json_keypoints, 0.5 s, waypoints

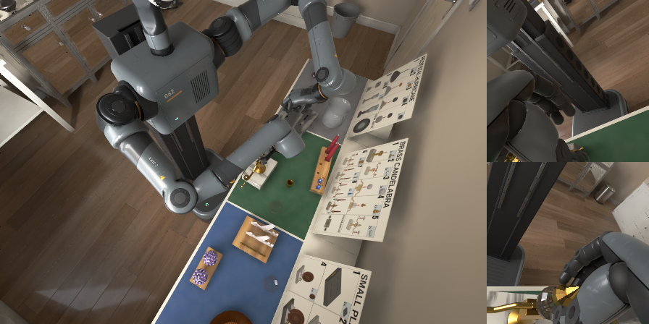R 380 101 198, -1 -1 -100, -94 34 0, 27, tips 17 25 123, 25 68 125, 6 69 124, -13 40 67. L 377 303 269, -1 1 -100, 90 43 -1, 45, tips 17 -16 124, 26 -77 125, 6 -78 125, -13 -40 67. Base. Camera 626 -285 996, -30 33 -89, 74 67 0
{"right": {"points": [380.3, 102.8, 318.4, 401.7, 93.3, 198.4, 357.5, 109.3, 198.5], "thumb": [16.6, 25.0, 123.5], "index": [25.5, 68.4, 124.9], "middle": [5.6, 68.7, 124.2], "ring": [-13.1, 40.1, 66.6]}, "left": {"points": [378.5, 302.2, 389.0, 406.7, 317.4, 268.8, 347.7, 289.1, 269.2], "thumb": [16.7, -15.7, 123.9], "index": [26.3, -77.3, 124.7], "middle": [5.6, -78.0, 124.7], "ring": [-13.1, -40.5, 66.6]}, "base": [0.0, 0.0, 0.000]}

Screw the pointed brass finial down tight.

{"right": {"points": [380.4, 101.9, 318.4, 396.6, 92.9, 198.4, 362.1, 107.1, 198.4], "thumb": [16.6, 30.0, 123.5], "index": [24.4, 62.0, 124.9], "middle": [5.6, 64.5, 124.2], "ring": [-13.1, 40.1, 66.8]}, "left": {"points": [378.3, 300.8, 389.5, 406.7, 316.2, 269.4, 347.3, 287.8, 269.7], "thumb": [16.6, -15.8, 123.9], "index": [25.9, -77.6, 124.7], "ring": [-13.2, -40.6, 66.2]}}
